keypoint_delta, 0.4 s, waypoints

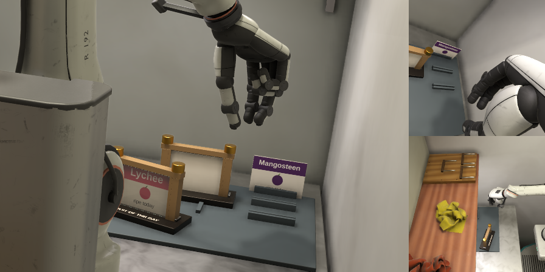R 109 293 1210, 13 99 -6, 68 -5 73, 32, tips 21 40 177, 34 93 178, 9 93 178, -14 57 94, -30 55 85. Base. Camera 563, 3 27 96, 99 -12 0

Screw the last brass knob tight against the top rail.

done
